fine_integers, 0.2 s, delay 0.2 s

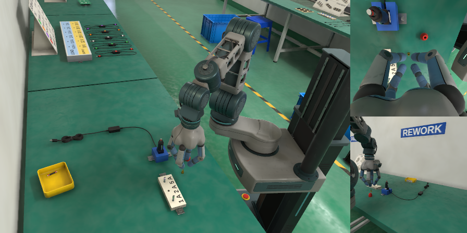R 398 138 865, 0 0 -100, -87 49 0, 24, tips 0 -21 158, 22 0 157, 0 21 158, -22 0 158. Base. Camera 565 812 1543, -14 -80 -58, -99 11 9
39777,13806,86490,15897,-27073,42,2354,0,-2135,15798,2171,0,15748,0,2119,15758,-2180,0,15772,0,0,0

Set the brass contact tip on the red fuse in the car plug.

39726,13747,84571,15896,-27072,42,2380,0,-2130,15799,2211,0,15739,0,2103,15760,-2261,0,15759,10,1,1
